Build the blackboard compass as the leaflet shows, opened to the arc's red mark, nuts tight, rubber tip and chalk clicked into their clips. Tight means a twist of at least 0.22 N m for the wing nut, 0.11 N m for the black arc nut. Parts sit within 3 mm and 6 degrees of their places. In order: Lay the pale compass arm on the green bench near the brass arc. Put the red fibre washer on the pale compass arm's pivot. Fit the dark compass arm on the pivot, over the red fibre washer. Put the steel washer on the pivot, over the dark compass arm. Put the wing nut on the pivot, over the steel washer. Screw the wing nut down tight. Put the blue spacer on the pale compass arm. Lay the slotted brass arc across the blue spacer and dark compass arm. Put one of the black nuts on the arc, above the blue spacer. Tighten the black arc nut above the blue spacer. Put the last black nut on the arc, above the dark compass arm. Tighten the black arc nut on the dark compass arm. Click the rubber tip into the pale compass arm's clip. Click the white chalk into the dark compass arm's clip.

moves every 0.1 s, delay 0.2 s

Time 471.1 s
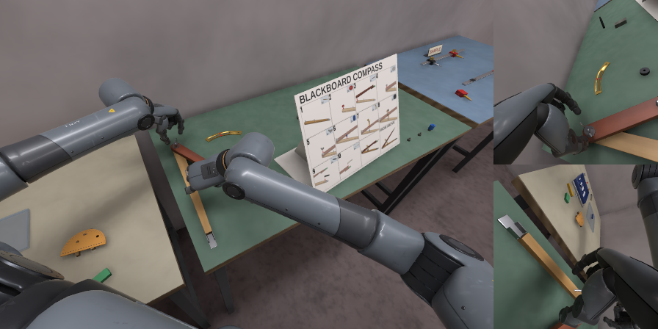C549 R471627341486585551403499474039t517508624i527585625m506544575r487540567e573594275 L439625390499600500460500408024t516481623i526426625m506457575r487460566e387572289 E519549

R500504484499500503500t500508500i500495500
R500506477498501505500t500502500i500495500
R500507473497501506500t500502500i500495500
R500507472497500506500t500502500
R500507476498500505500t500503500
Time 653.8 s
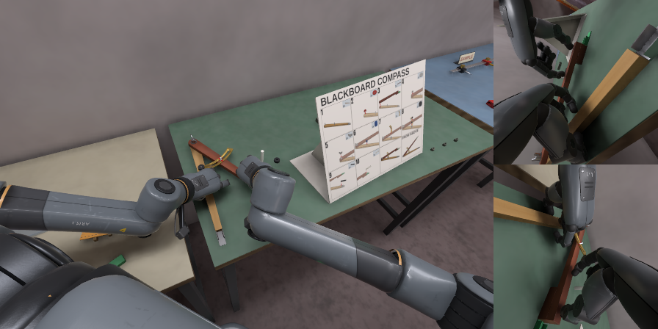C549 R507631349534584542431493572035t517511624i527582625m506544575r487540567e582598263 L471643350486585551414514452020t517479608i526429609m506456575r487460567e384560288 E525549

Ri500500501
Lt501499500
L501502502
L503502503
L504502503t502499500
L504501503t502498500
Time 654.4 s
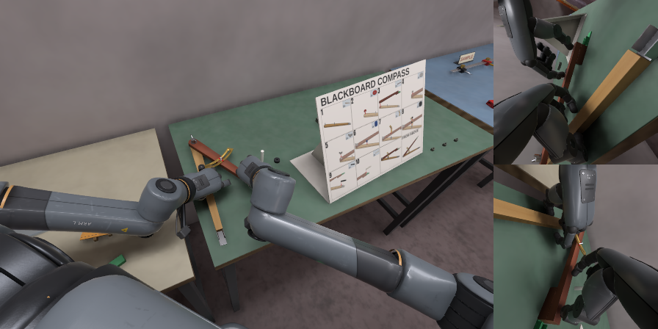C549 R507631349534584542431492572035t517511623i527582625m506544575r487540567e582598263 L471643350486585551414514452021t517480608i526429609m506456575r487460566e384561288 E525549

L504501503
Rt507501501 L504502503
hold
Lt502497500
hold
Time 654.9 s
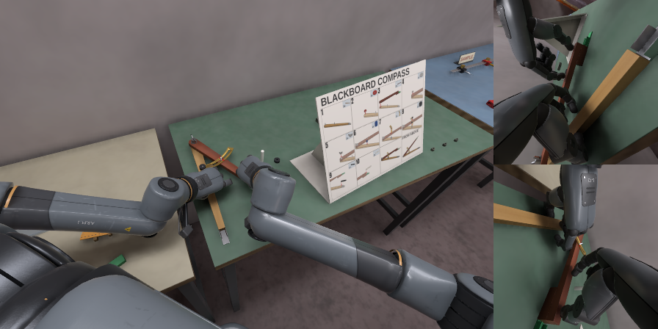C549 R507631349534584542431492572035t517511623i527582625m506544575r487540567e582598263 L472643351486585551414514452021t517480608i526429609m506456575r487460566e385562289 E525549

hold
hold
Lt502496500
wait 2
L500502502t502495499
Rt507500500 L498502501
L496502500t502495499
L495502499
L494501499
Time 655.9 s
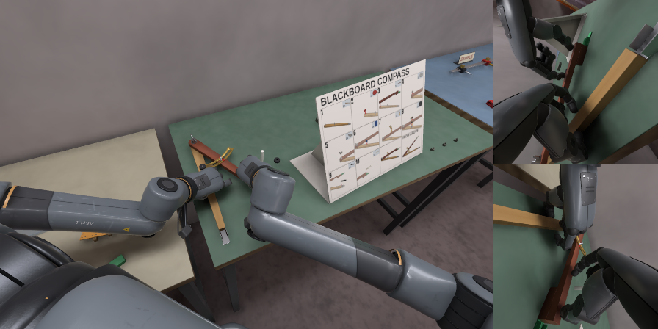C549 R507631349534584542431492572035t517511624i527582625m506544575r487540567e582598263 L471643350486585551414514452018t518477607i526429609m506456575r487460566e384561288 E525549

L495501500t501500500
hold
L499502502t499503501
R503512501 Lt498504501
hold
